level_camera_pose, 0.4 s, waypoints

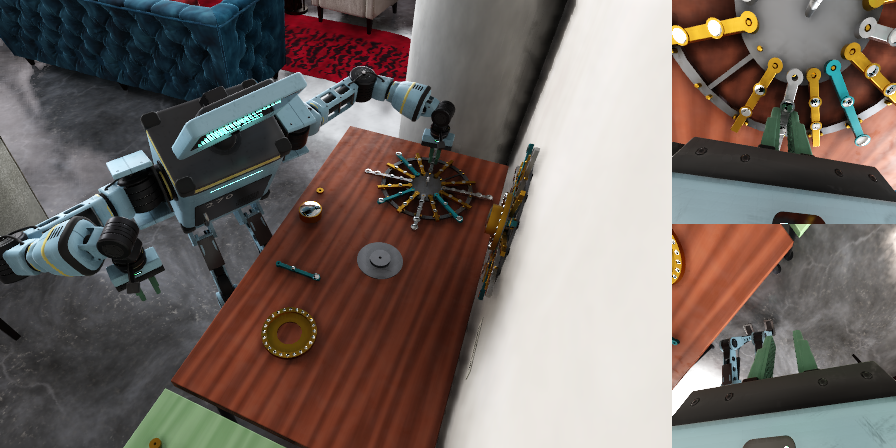R -471 921 604, 0 100 -1, -82 0 -57, 26. L 374 1078 1306, 0 100 -1, -95 0 32, 11. Base. Camera 1120, 0 74 67, 100 0 0
R382730401500600499418500443026 L594770577500600499405500532011 B500500500

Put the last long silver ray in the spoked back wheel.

L594771576500600500405500532000
